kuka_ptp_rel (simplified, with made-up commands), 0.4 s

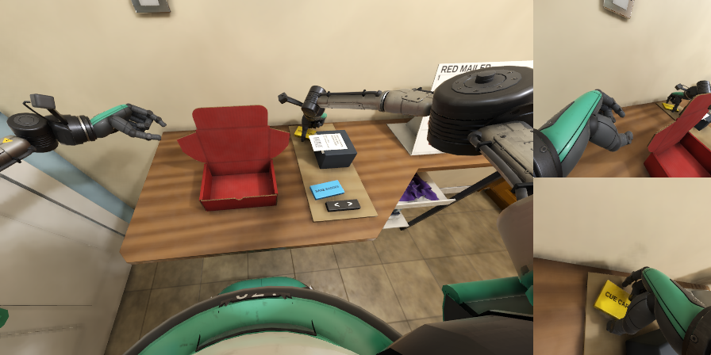R joints 92 26 -117 61 61 -54 85, 673 -231 846, 0 0 -100, 86 -51 0, 50, tips 15 2 124, 15 91 126, 6 43 74, -10 40 66, -21 39 59. L joints 44 71 -48 91 -41 38 166, 542 254 997, 0 -82 -58, -98 12 -17, 18, tips 15 -23 125, 15 -70 126, 6 -44 75, -10 -40 66, -22 -39 59. Torso joints 282. Base. Head -6 49. Camera 113 -7 1326, 58 -6 -81, -10 -100 1

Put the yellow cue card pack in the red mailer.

R: PTP_REL {A1 -0.03, A2 -0.08, A3 0.04, A4 -0.15, A5 0.05, A6 0.01, A7 -0.09}
R: GRIP(42.3)
R: SET_thumb({thumb_x 0.0, thumb_y 5.6, thumb_z 0.0})
R: SET_index({index_x 0.0, index_y -6.0, index_z 0.0})
L: GRIP(18.1)
